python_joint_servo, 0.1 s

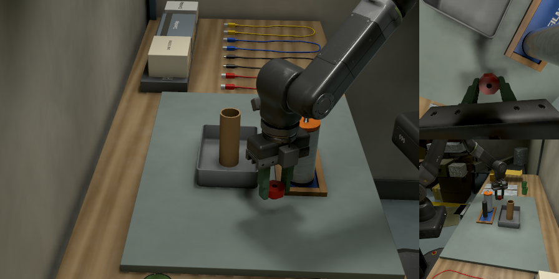R joints -23 47 82 0 51 -81, 573 146 78, 0 0 -100, -97 -24 0, 38. Torso joints 457. Camera 914 1024 755, -20 -83 -52, -97 23 1
arm.servo_j([-0.399, 0.816, 1.438, 0.000, 0.882, -1.419])
arm.gripper.move(0.038)
torso.move(0.457)

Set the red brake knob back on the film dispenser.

arm.servo_j([-0.389, 0.715, 1.444, 0.001, 0.978, -1.718])
arm.gripper.move(0.028)
